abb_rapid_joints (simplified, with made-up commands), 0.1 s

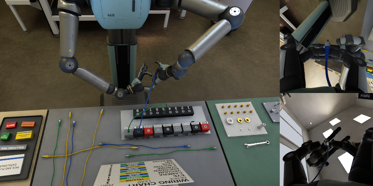R joints 44 15 -114 74 33 54 -16, 307 183 217, -28 91 31, -89 -37 26, 25, tips 0 -22 129, 23 95 136, 0 20 131, -23 101 130. L joints 95 53 -119 117 -63 30 -48, 307 191 242, -53 -34 -78, 83 -42 -37, 7, tips 0 14 128, 23 -84 143, 0 -10 131, -23 -79 145. Torso joints 850. Base. Camera 979 -16 1049, -55 10 -83, 10 99 5
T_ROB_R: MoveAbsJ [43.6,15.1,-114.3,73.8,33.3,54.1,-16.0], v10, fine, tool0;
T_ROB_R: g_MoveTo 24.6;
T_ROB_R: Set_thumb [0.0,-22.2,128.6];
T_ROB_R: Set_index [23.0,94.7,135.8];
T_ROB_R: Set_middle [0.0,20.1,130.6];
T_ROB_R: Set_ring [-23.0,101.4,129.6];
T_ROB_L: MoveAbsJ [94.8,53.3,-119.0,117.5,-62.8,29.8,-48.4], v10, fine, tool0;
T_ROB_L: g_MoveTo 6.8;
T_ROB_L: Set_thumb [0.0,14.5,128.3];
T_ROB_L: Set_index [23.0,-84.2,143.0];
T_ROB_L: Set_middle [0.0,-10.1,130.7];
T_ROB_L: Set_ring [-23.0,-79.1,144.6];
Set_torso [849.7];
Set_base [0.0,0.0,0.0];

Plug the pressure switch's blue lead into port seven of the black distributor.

T_ROB_R: MoveAbsJ [42.1,17.5,-113.2,71.3,33.8,58.8,-15.6], v200, fine, tool0;
T_ROB_R: g_MoveTo 24.8;
T_ROB_R: Set_thumb [0.0,-22.1,128.7];
T_ROB_R: Set_index [23.0,99.3,131.3];
T_ROB_R: Set_middle [0.0,19.3,130.5];
T_ROB_R: Set_ring [-23.0,102.2,129.0];
T_ROB_L: g_MoveTo 0.0;
T_ROB_L: Set_thumb [0.0,-1.8,118.0];
T_ROB_L: Set_index [23.0,-89.4,140.0];
T_ROB_L: Set_middle [0.0,16.4,110.1];
T_ROB_L: Set_ring [-23.0,-79.2,144.6];
